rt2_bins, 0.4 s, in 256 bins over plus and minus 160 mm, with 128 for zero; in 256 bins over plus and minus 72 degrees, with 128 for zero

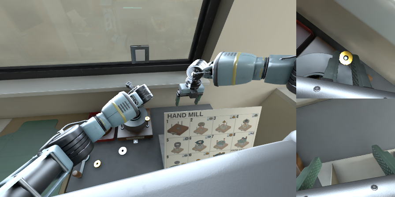R 490 -319 963, -1 -1 -100, -11 -99 1, 98. L 594 -33 919, 57 19 -80, 33 -94 1, 23. Base. Head -12 45. Camera 105 -17 1436, 69 -15 -71, -21 -98 0

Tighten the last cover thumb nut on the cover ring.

0 128 128 128 128 128 128 27 129 130 128 128 128 69 224 128 128 128 128 128
